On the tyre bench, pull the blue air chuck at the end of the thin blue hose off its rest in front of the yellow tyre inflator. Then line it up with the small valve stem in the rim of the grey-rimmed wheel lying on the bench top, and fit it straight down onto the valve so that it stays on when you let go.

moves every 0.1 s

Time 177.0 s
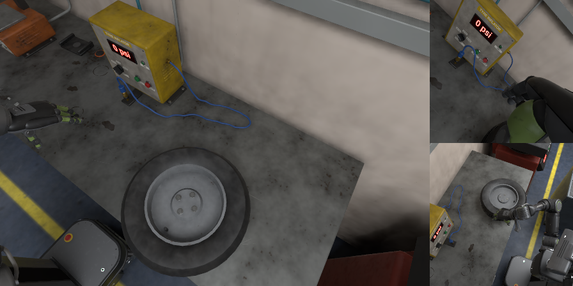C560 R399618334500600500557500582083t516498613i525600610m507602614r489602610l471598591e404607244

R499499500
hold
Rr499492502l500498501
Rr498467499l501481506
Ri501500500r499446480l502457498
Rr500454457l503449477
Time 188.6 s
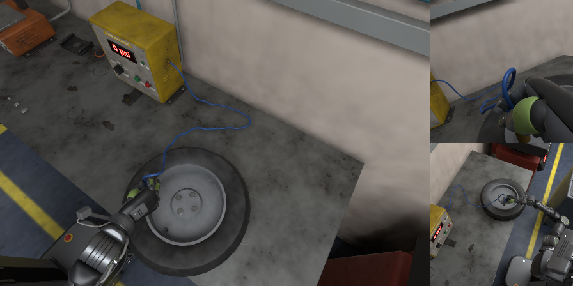C560 R449655311475546585595494531000t509553609i524564612m503568614r488546556l475545551e387661211

R521499451501512497500
R518500456501510498500e478515494
R516500461501508498500
R513500470501505499500
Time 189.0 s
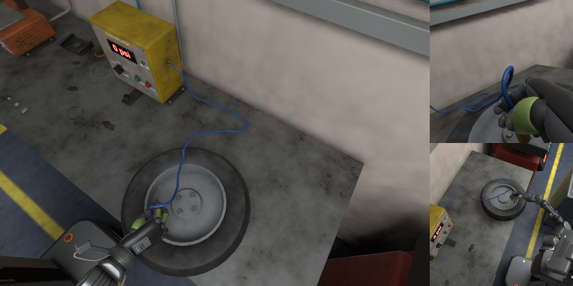C560 R457655293489545589598490518000t509553609i524564612m503568614r488546556l475545551e377666208

R509501478
R505500488500501500500
hold
hold
hold
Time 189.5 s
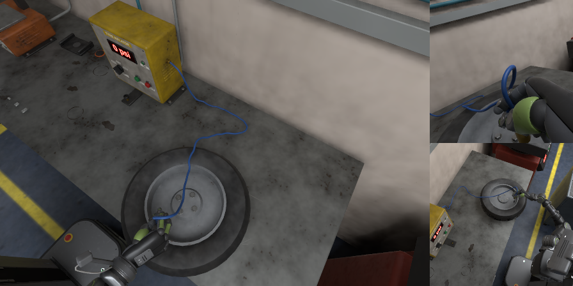C560 R459655288490544589598490516000t509553609i524564612m503568614r488546556l475545551e376667207

hold
hold
R499500502
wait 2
R499500501
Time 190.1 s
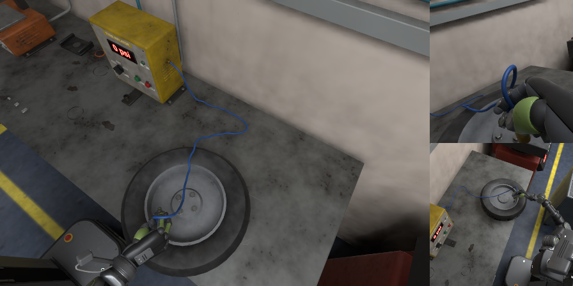C560 R459656289490544589598491516000t509553609i524564612m503568614r488546556l475545551e376667207

R498505499500500499500
R498511497
R498513497
R498513498
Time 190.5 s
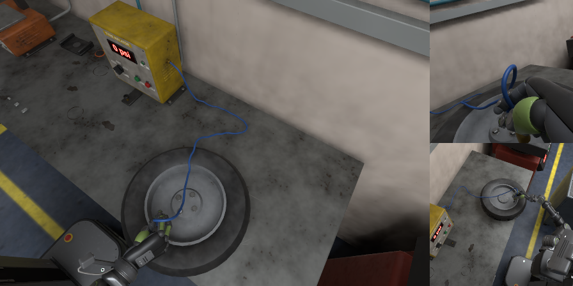C560 R459660287490544589598490516000t509553609i524564612m503568614r488546556l475545551e374669207

R498512499
R499509500
hold
hold
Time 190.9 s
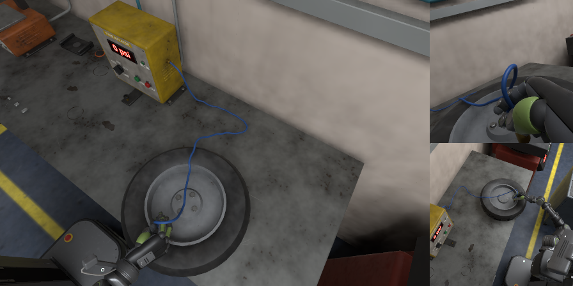C560 R459664287490544589598490516000t509553609i524564612m503568614r488546556l475545551e372670207

hold
R500501500
R500503500
R500504500500501501500
R500504500
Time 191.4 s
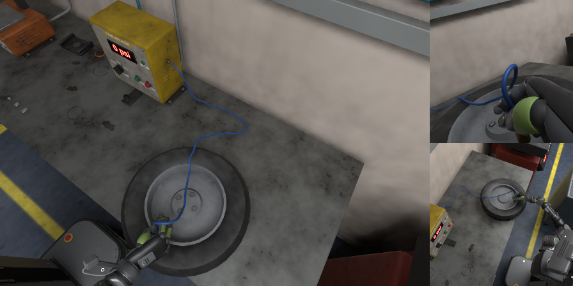C560 R459665287490544589598490516000t509553609i524564612m503568614r488546556l475545551e372670207

R500505501500500500500e500497498
R500507501e500496497
R500510501e499496497
R501513501e499497498
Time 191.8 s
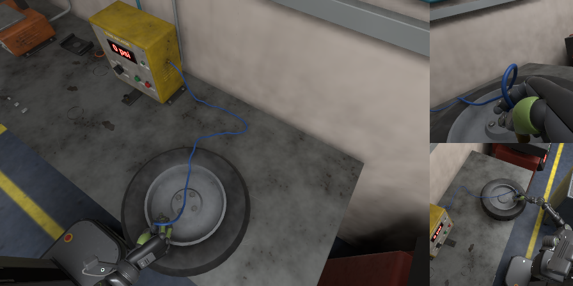C560 R459665287491544589598489516000t510553609i525564612m503568614r488546556l475545551e372668206

R502516502e499499499
R502518502
R502518502
hold
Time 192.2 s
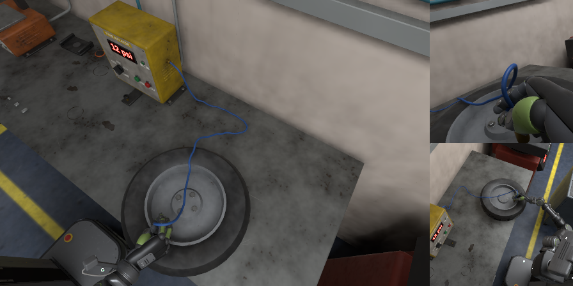C560 R459666287492544589598487516000t511554609i525564612m503568614r488546556l475545551e372668206

R502513502
R501507502
R501502502
R500497501
